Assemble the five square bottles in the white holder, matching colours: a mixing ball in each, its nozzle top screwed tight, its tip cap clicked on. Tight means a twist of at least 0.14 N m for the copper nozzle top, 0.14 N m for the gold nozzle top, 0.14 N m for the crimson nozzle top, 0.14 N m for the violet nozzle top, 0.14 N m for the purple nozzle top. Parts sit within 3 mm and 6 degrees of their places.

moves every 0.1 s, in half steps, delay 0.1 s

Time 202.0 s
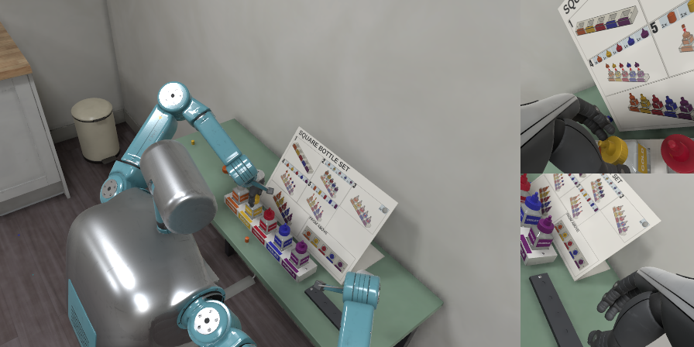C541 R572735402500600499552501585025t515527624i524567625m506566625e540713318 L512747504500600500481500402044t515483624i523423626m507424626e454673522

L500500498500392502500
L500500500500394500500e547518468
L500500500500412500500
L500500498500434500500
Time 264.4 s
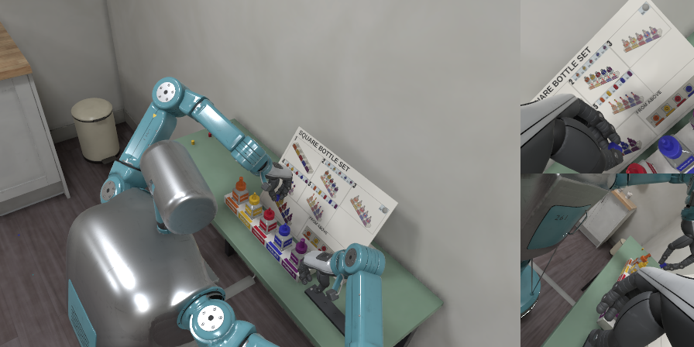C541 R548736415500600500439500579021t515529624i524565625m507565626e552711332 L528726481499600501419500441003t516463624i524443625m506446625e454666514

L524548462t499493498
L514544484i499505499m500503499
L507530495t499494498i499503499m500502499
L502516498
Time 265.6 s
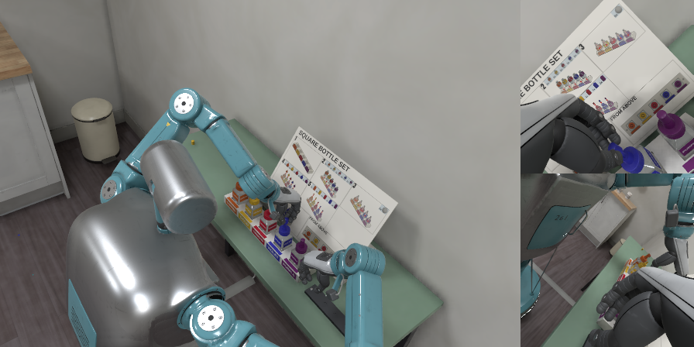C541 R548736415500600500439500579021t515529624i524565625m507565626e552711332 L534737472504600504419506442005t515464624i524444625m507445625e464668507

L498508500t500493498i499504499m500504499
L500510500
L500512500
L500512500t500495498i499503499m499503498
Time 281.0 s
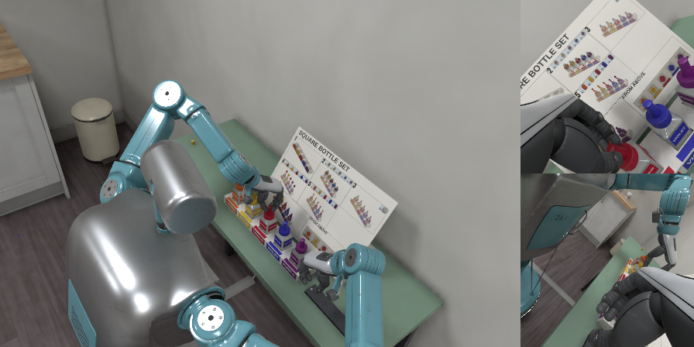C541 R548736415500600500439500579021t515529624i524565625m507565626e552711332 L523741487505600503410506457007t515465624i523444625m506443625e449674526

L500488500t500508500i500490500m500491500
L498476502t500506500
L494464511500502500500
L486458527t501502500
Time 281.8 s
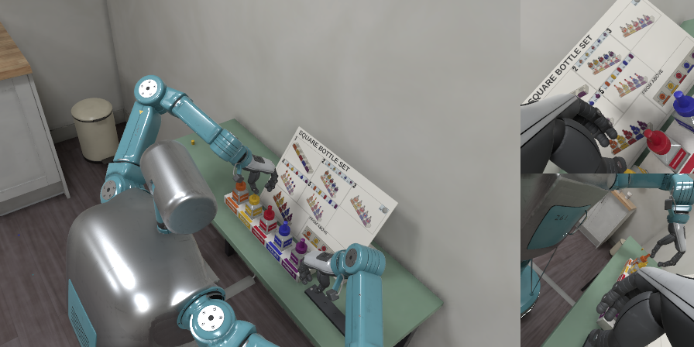C541 R548736415500600500439500579021t515529624i524565625m507565626e552711332 L515731500505600503409506459024t515473624i523433625m506434625e435674532

L446510590500504502500e409552537
L446514590500504502500e410558531
L446516588e413558523
L445520586500502502500
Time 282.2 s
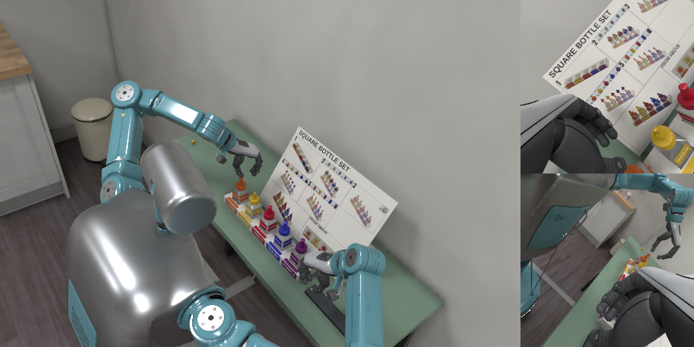C541 R548736415500600501439499579021t515529624i524565625m507565626e552711332 L504733519504600502408505462024t515473624i523433625m506434625e415685540

L447520586500504502500
L446522588500504502500
L446524588500504502500
L445526586
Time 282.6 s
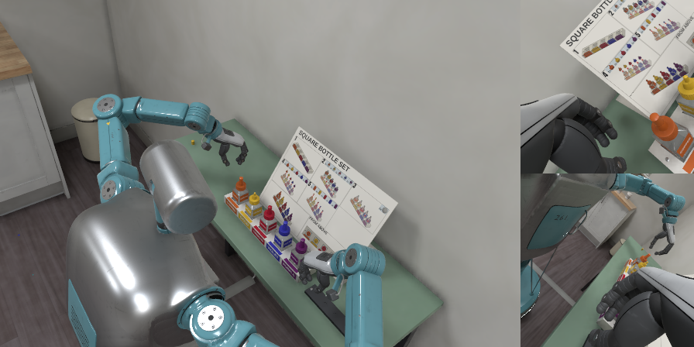C541 R548736415500600500439500579021t515529624i524565625m507565626e552711332 L492738537503600502407504464024t515473624i523433625m506434625e398699542

L447526586500504502500
L447526586
L448526588500504502500
L448528588
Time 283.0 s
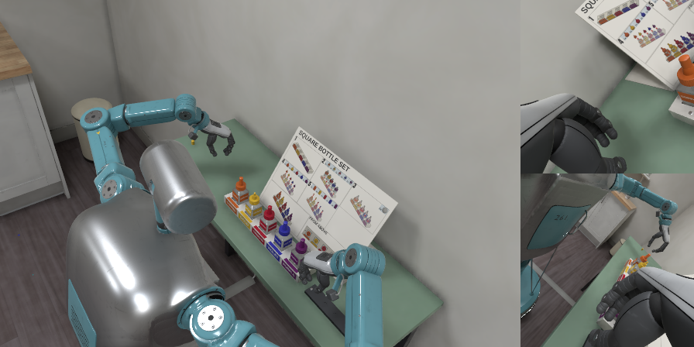C541 R548736415500600500439500579021t515529624i524565625m507565626e552711332 L480743556503600501406503467024t515473624i523433625m506434625e387710540

L447528586500504502500
L447530586500504502500
L447530586
L447530586500504502500
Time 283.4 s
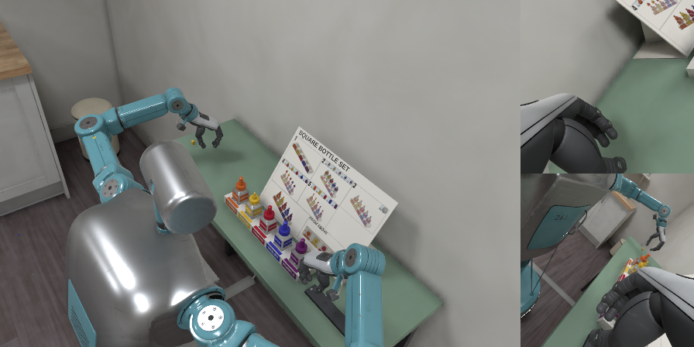C541 R548736415500600500439500579021t515529624i524565625m507565626e552711332 L467751577502600501405502469024t515473624i523433625m506434625e382716537

L447532586
L449532583500504502500
L452530577
L459528570
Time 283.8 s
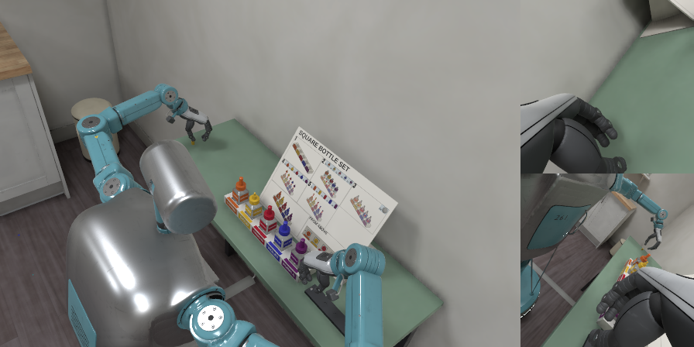C541 R548736415500600500439500579021t515529624i524565625m507565626e552711332 L457756593501600500404501472024t515473624i523433625m506434625e383716538

L466524554502502500500
L476516538
L487508520
L497502507500500502500
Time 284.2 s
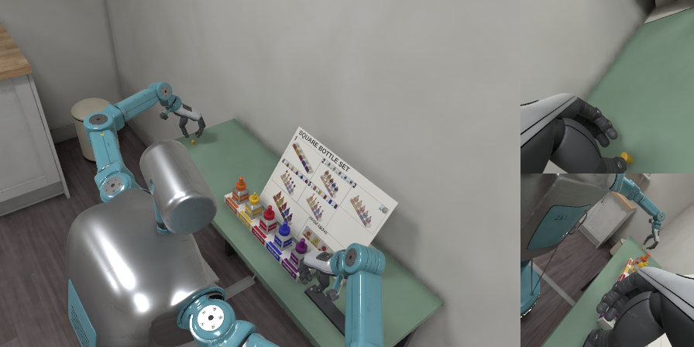C541 R548736415500600500439500579021t515529624i524565625m507565626e552711332 L451761603501600500404501473024t515473624i523433625m506434625e387714540

hold
hold
L500520498
L500538498
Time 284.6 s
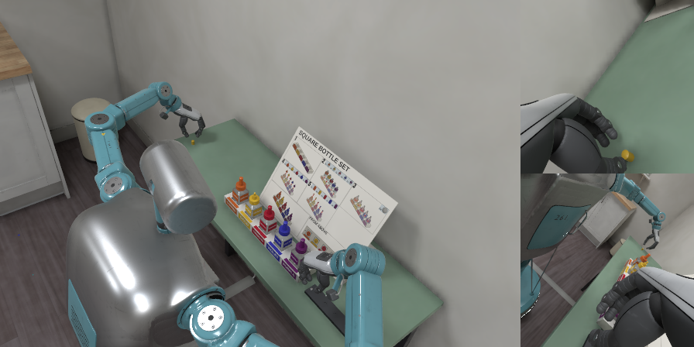C541 R548736415500600500439500579021t515529624i524565625m507565626e552711332 L451761603500600500404500473024t515473624i523433625m506434625e388714540

L500542500
L500532500
L500518500
hold
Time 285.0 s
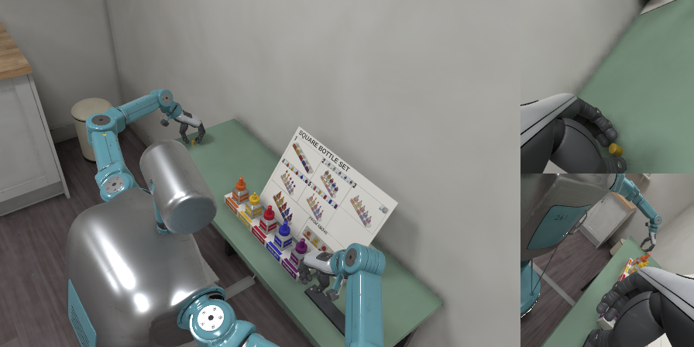C541 R548736415500600500439500579021t515529624i524565625m507565626e552711332 L451769603500600500404500473024t515473624i523433625m506434625e388716540

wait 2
Lt500496500i500505500m500504500
L500502500
Li500505500m500504500
Lt500497500i500505500m500504500
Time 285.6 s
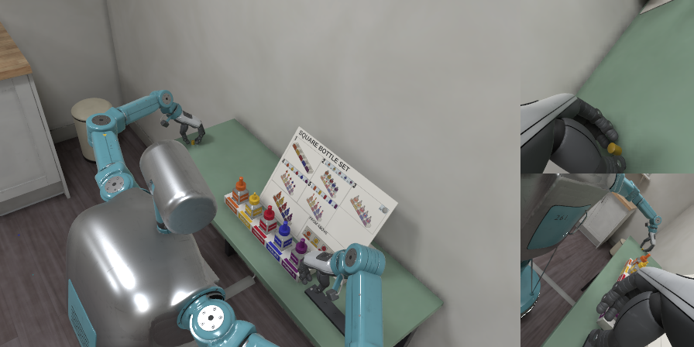C541 R548736415500600500439500579021t515529624i524565625m507565626e552711332 L451769603500600500404500473019t515470624i523437625m506437625e388716540

Li500505500m500504500
Lt500497501i500505500m500504501
Lt500497501m500504501
L500498500t500496500m500503500
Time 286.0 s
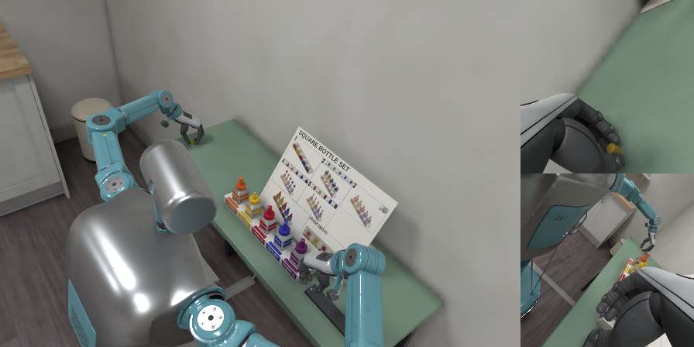C541 R548736415500600500439500579021t515529624i524565625m507565626e552711332 L451770603500600500404500473010t515468624i523443626m506441625e388716540

L500486500i500501499m500502499
L502470498t500493498i500504499m500504498
L508456489t500491497i499505499m500505498
L514444475t500491497i499505499m500505498
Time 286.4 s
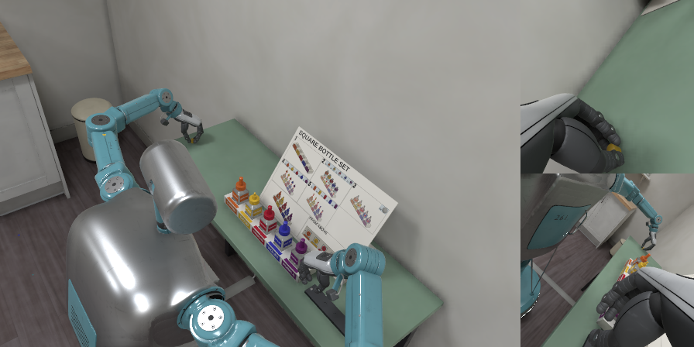C541 R548736415500600500439500579021t515529624i524565625m507565626e552711332 L451767603500600500404500473006t516465625i524445625m506444625e388715540

L527440455
L537440439t500493498
L545446428
L549452419t500494498m500503498
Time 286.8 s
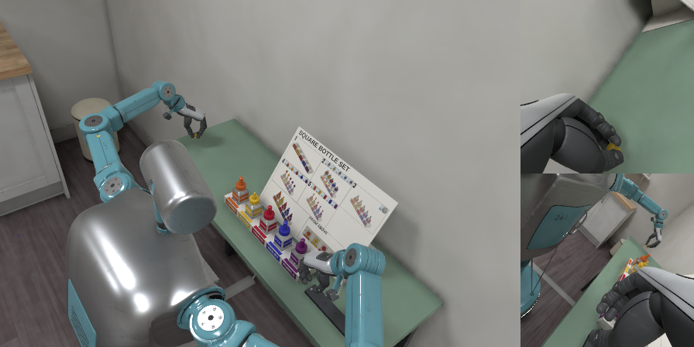C541 R548736415500600500439500579021t515529624i524565625m507565626e552711332 L456754594500600501404500473004t516464624i524446625m507444625e384715539

L551460417i499503498
L551464415t500495499i500503499
L552468412t500494498
L552470412t500491497i499504499m499504499
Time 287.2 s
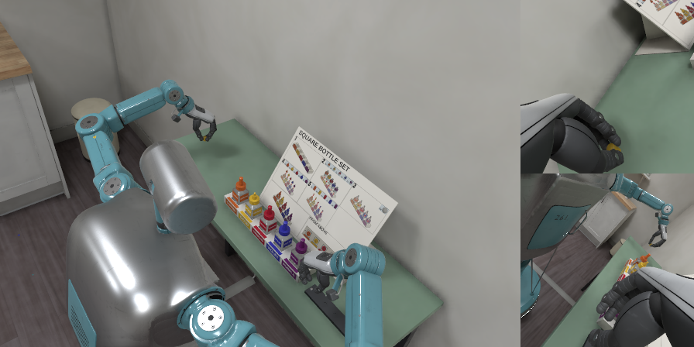C541 R548736415500600500439500579021t515529624i524565625m507565626e552711332 L467745577500600501404500473004t516465624i524446625m507444625e383715538

L554474412
Re502500500 L554476412e526472510
L554476412t500493498
L552476412
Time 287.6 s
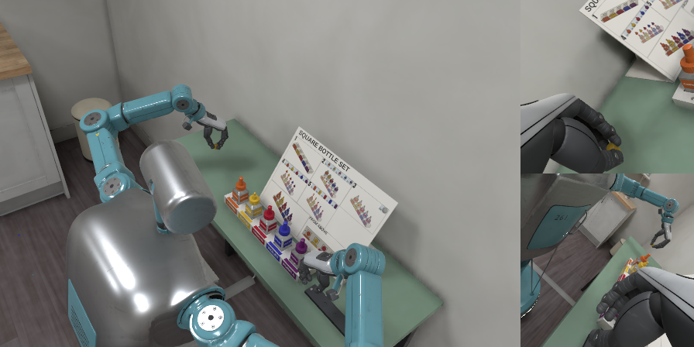C541 R548736415500600500439500579021t515529624i524565625m507565626e552711332 L479739558500600501404500473004t516464624i524446625m506444625e387711540

L552482412t500494498
L554484410m500503498e552458510
L556484410e558450507
L554484410
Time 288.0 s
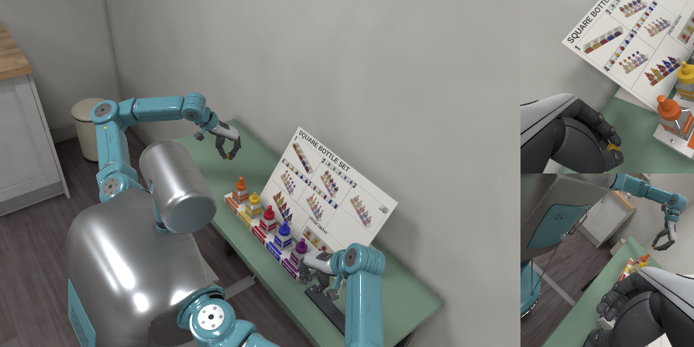C541 R548736415500600500439500579021t515529624i524565625m507565626e552711332 L490735539500600501404500473004t516464624i523446625m506444625e397703542

L554488410t500492498
L554490410498500500500t500491497i499505498
L553496414m500504498
L548502421e575458486
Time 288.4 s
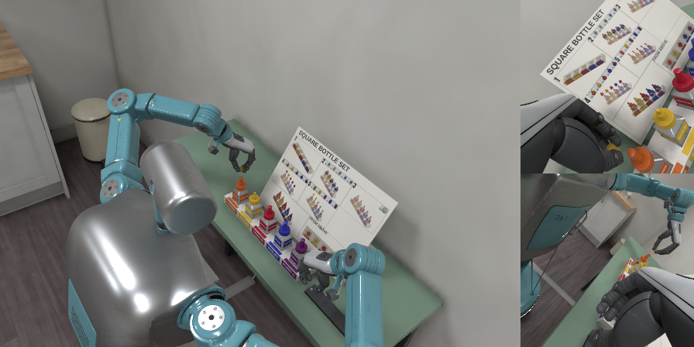C541 R548736415500600500439500579021t515529624i524565625m507565626e552711333 L503732517500600500404500473004t516464624i524446625m506444625e416691542

L540510435e562464484
L530516448e551480488
L517522471t500490497
L508524489i499505498
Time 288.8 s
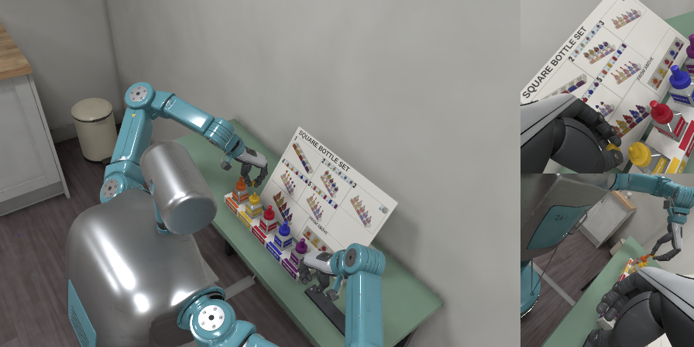C541 R548736415500600500439500579021t515529624i524565625m507565626e552711333 L511734505500600500404500473003t515464624i524446625m506444625e426686540

L502514498
hold
hold
hold
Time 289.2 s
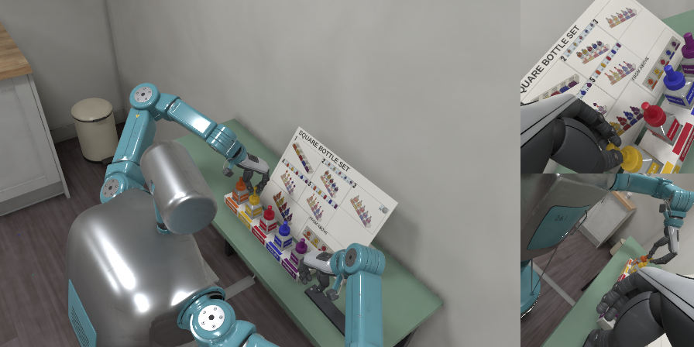C541 R548736415500600500439500579021t515529624i524565625m507565626e552711333 L512737503500600500404500473003t515464624i524447625m506444625e428686540

L498502500499500496500
L496502501500500488500
L496506501500500486500
L498508500
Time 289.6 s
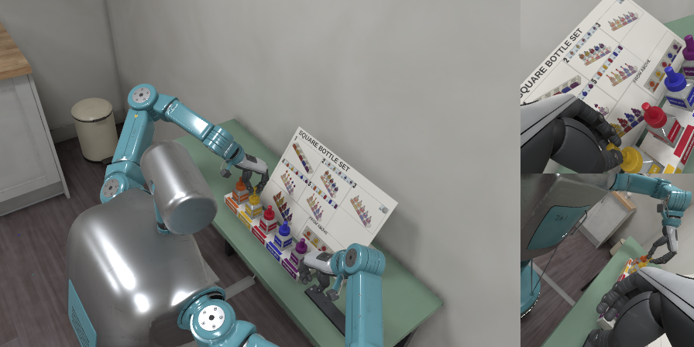C541 R548736415500600500439500579021t515529624i524565625m507565626e552711333 L511737503505600500404505473003t515464624i524447625m506444625e427687541

L500510500
L502512502
L500512502
L500510500
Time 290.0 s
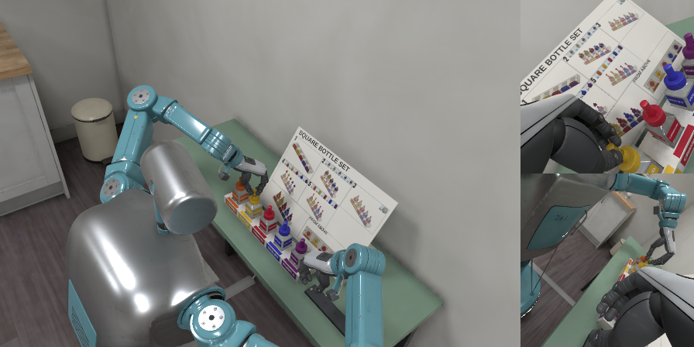C541 R548736415500600500439500579021t515529624i524565625m507565626e552711333 L512740503507600500404507473003t515464624i524447625m506444625e426689541

L500508500
Lt501491497m500504499
hold
hold
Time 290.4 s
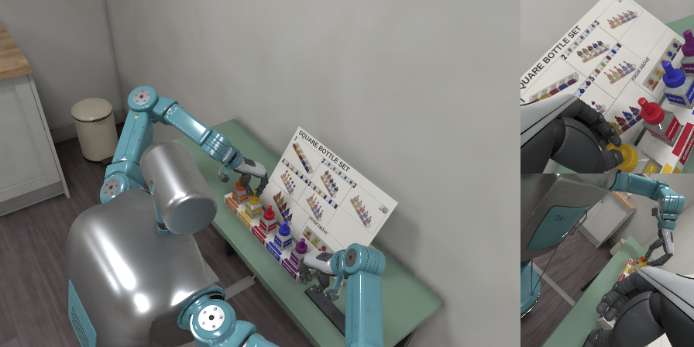C541 R548736415500600500439500579021t515529624i524565625m507565626e552711333 L512741503507600500404507473003t515464624i524447625m506444625e426690542

L500502500
Li498506498
L500504500
L500506500
L500512500t501490497i499506497m500505498
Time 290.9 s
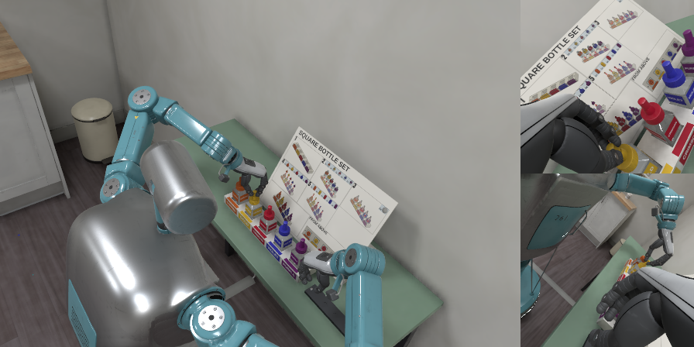C541 R548736415500600500439500579021t515529624i524565625m507565626e552711333 L512741503507600500404507473003t515464624i523447625m506444625e426690542

L500516500t502488496i499507497
Lt502486495m499506497
Lt502485495i498507497
L498506500
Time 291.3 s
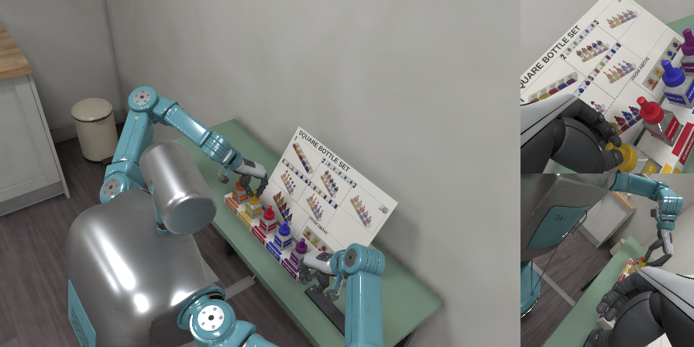C541 R548736415500600500439500579021t515529624i524565625m507565626e552711333 L512742503508600500404508473002t516463624i524447625m506445625e426691542

L498500500i498508497
hold
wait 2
L500500500t501490496i498506497m500504498
Lt500497499i499502499m500502499
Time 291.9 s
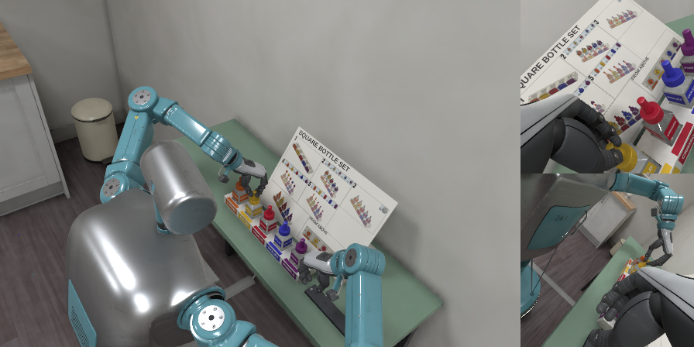C541 R548736415500600500439500579021t515529624i524565625m507565626e552711333 L511742503507600500404507473002t516463624i524447625m506445625e426691542

Lt500501500i500499500m500499500
Lt500501500i500499500
Lt500501500i500498500m500498500
L500498500t500502500i500498500m500498500
L500488500t500506500i500493500m500493500
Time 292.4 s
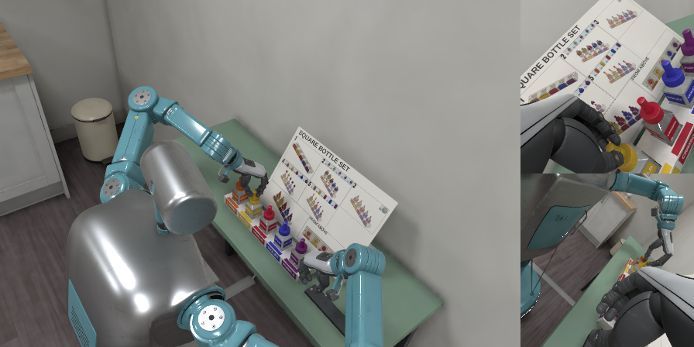C541 R548736415500600500439500579021t515529624i524565625m507565626e552711333 L511741503507600500404507473007t516466624i524444625m506443625e426690542

L498474502t500511500i500485500m500487500
L488464512500502500500t500516500i500482500m500484500e475486496
L474462527500502502500t500517500i500483500m500484500
L453472546t500511500
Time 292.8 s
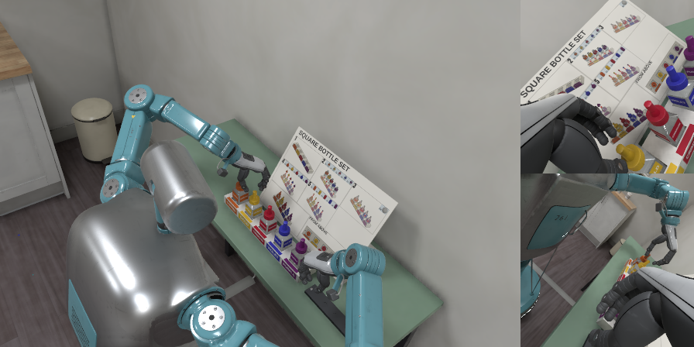C541 R548736415500600500439500579021t515529624i524565625m507565626e552711333 L510736505507600500404507474036t515479624i524428625m506427625e423689541

L436488565501502504500i500495500m501495500
L425500575501504504500
L421506576499504504500
L421512576499502506500
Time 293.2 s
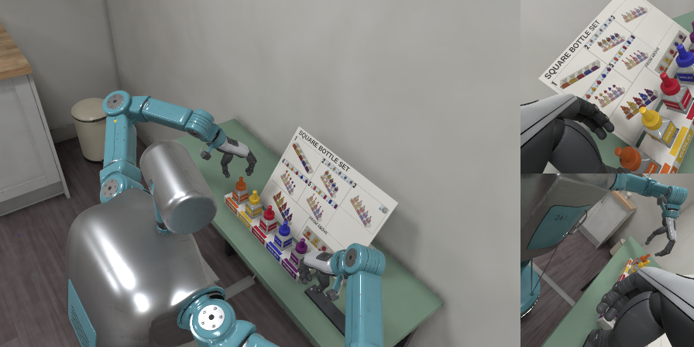C541 R548736415500600500439500579021t515529624i524565625m507565626e552711332 L496733519505600500403505476052t515487624i524420625m507420625e406696543

L423514576501502506500
L429510571501502506500
L437506563501502504500
L451502549
